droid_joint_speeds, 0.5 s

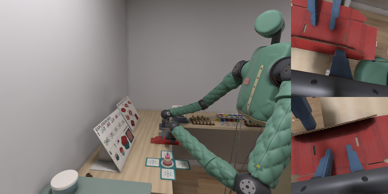R joints 22 44 -43 104 75 -68 -56, 656 -185 868, 0 58 -82, 100 1 0, 30. L joints 29 23 -58 105 55 -70 -32, 607 -112 880, 0 -57 -82, -100 0 0, 0. Torso joints 881. Base. Camera 697 942 1457, 11 -97 -20, -99 -12 0

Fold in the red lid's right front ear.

[0.00, 0.00, 0.00, 0.00, 0.00, 0.00, 0.00, 0.72, 0.00, 0.00, -0.14, 0.16, -0.25, -0.26, 0.27, 1.00, 0.000, 0.000, 0.000, -0.002]
